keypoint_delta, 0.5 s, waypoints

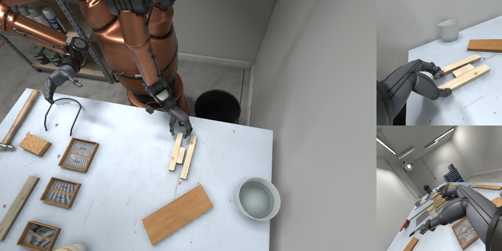R -426 489 379, 58 1 -81, -81 -12 -58, 81, tips 13 -10 103, 18 89 104, 3 90 105, -11 90 102. L -69 702 314, -11 82 -56, -98 0 20, 37, tips 13 -15 104, 20 -64 105, 5 -64 105, -8 -34 55. Camera 749, -4 89 45, 100 5 0

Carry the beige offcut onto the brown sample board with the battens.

R500500500 L504478408464525559549527541t500524499i500475499m500474500r500500499
